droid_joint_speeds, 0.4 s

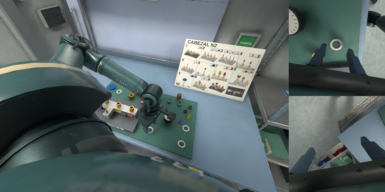R joints 117 56 -95 121 -68 97 -114, 357 -214 330, 0 0 -100, 0 100 0, 110. L joints 78 68 -111 129 -114 69 -16, 307 262 51, -1 0 -100, -99 -14 1, 49. Torso joints 493. Base. Head 47 46. Camera 84 59 562, 47 51 -72, 73 -68 0

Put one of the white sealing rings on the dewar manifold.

[0.00, 0.00, 0.00, 0.00, 0.00, 0.00, 0.00, 0.00, -0.08, -0.04, -0.02, -0.07, -0.07, -0.07, 0.01, 0.55, 0.000, 0.000, 0.000, 0.000, 0.00, 0.00]
